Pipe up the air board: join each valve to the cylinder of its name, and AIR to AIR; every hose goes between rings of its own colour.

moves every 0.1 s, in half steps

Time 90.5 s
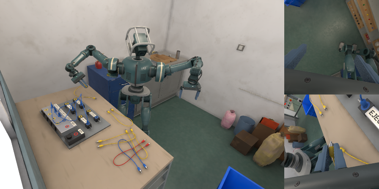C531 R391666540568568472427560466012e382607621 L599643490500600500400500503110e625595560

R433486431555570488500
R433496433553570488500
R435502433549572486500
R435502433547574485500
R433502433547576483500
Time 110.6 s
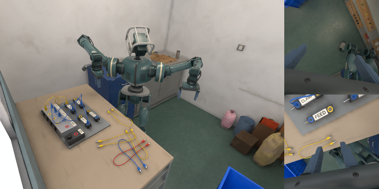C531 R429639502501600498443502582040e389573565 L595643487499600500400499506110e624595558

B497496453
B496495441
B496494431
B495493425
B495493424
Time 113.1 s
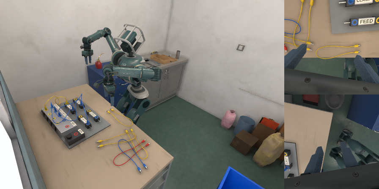C531 R378639612499600498538502592040e410573679 L456643464500600500451500587110e531595478

B500498477
hold
hold
hold
hold
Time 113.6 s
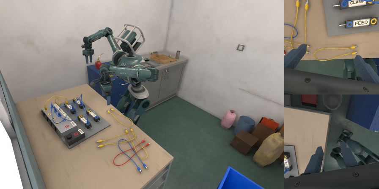C531 R378639615499600498541502591040e413573682 L453643465500600500453500588110e526595477

hold
L498508506508486503460
L499518514517470507460
L498540528527452510460
L499560542535440511460
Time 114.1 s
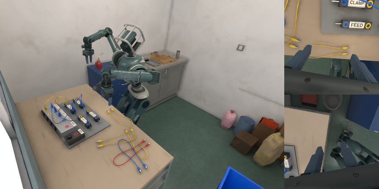C531 R378639615499600498541502591040e413573682 L452648470493599513433485573085e529599476

L498572550541432509460
L498572552544432505460
L498568552548434500500
Re500500500 L496562552550436496500e516686497
L496560552554438492500e505674514
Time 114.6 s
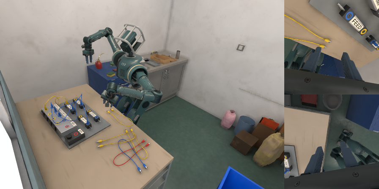C531 R378639615499600498541502591040e413573682 L451665483475587543407466513043e536633473

L500560552557440486500e512640531
L500564554559444482500e519610541
L500570552559446480500e521590547
L499578546553454480500e526572548
L497582540545464483500
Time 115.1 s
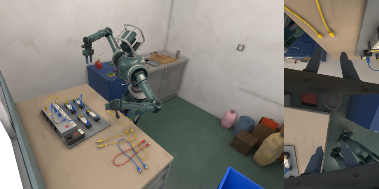C531 R378639615499600498541502591040e413573682 L451683496461564567410490457040e541662483

L494568529531478488500
L493548519518488493500
L495524510
L498508504502498500500
L500500500500500500500
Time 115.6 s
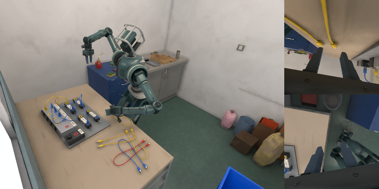C531 R378639615499600498541502591040e413573682 L450692499458557571414500449040e543668488

hold
L500500500500500500489
L498500502500498500500
L496502504500496500500
L494504504500494500500
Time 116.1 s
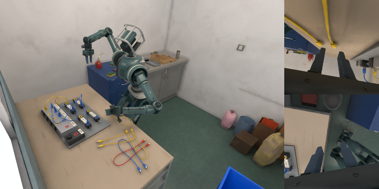C531 R378639615499600498541502591040e413573682 L449692500457557570415500448029e543668488

L494504506500492500500
L493504509500492500500
L493504511498492500500
L493504509498492500500
L495504508500492500500
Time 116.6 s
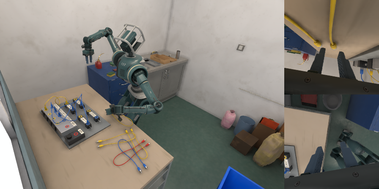C531 R378639615499600498541502591040e413573682 L448693502452558566419500442029e544669490

L492504507500490500500
L493504509500490500500
L493506509500492500500
L494508506500494500500
L496510504500496500500
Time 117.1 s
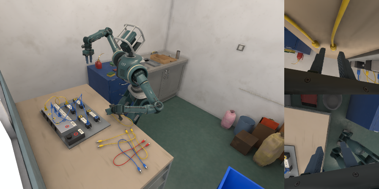C531 R378639615499600498541502591040e413573682 L446695504447558563423500436029e546671492

L498512504
L500512502500498500500
L500512500
L500512498
L500510500
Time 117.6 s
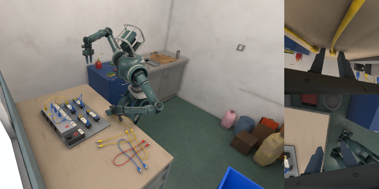C531 R378639615499600498541502591040e413573682 L446697504447557562424500435029e546672494

L500500500
hold
hold
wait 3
L500500500500500500471
hold
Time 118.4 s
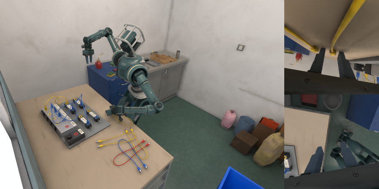C531 R378639615499600498541502591040e413573682 L446697504447558562424500435026e546672494

hold
hold
hold
hold
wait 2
L498480498494502500500
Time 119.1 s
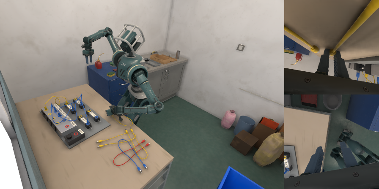C531 R378639615499600498541502591040e413573682 L446697504447558562424500435012e546672494

L494454496486504503500
L473428490476508506500
L455416485470510506500
L447424482470510506500
L451442482474508506500e453428439
